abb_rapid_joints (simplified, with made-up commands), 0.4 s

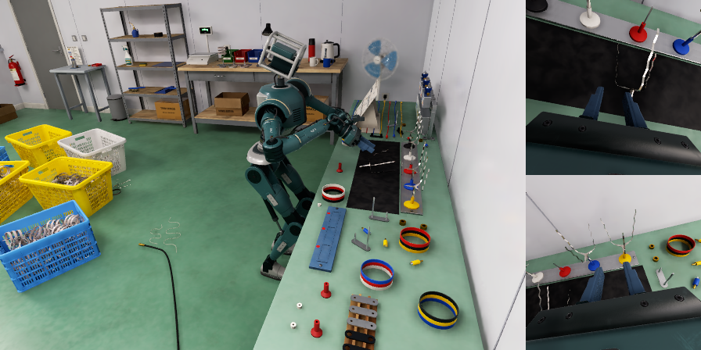R joints 67 73 -59 127 42 -66 58, 526 -298 252, 85 0 -52, 0 -100 0, 35. L joints 54 23 -68 119 22 -101 73, 472 52 99, 64 -1 -77, 1 -100 1, 35. Torso joints 361. Base. Camera 579 -1750 887, -32 82 -47, 94 34 -6
T_ROB_R: MoveAbsJ [67.0,72.8,-58.8,127.2,42.2,-65.9,58.3], v10, fine, tool0;
T_ROB_R: g_MoveTo 35.0;
T_ROB_L: MoveAbsJ [53.5,23.3,-67.6,118.5,22.0,-100.8,73.4], v10, fine, tool0;
T_ROB_L: g_MoveTo 35.0;
Set_torso [360.6];
Set_base [0.0,0.0,0.0];

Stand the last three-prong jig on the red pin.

T_ROB_R: MoveAbsJ [70.1,76.2,-56.2,127.0,52.4,-68.1,53.0], v80, fine, tool0;
T_ROB_L: MoveAbsJ [57.3,12.5,-61.2,102.7,38.3,-106.9,68.1], v200, fine, tool0;
Set_base [-0.1,0.0,0.0];
